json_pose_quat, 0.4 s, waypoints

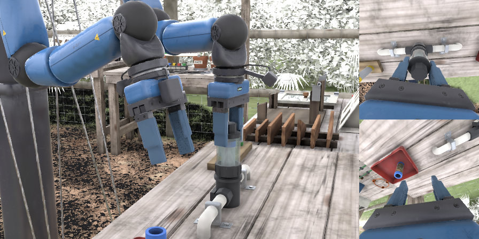R 561 -316 187, 34 -7 -94, 21 98 0, 62. L 564 -67 152, 0 0 -100, -15 -99 1, 51. Base. Camera 913 -959 402, -45 87 -21, 89 46 -1
{"right": {"position": [0.561, -0.316, 0.187], "rotation": [0.173, 0.102, 0.979, -0.018], "gripper": 0.062}, "left": {"position": [0.564, -0.067, 0.152], "rotation": [0.002, 0.997, -0.074, 0.000], "gripper": 0.051}, "base": [0.000, 0.000, 0.000]}

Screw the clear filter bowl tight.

{"right": {"position": [0.562, -0.316, 0.187]}, "left": {"rotation": [0.001, 0.999, -0.033, -0.001], "gripper": 0.064}}
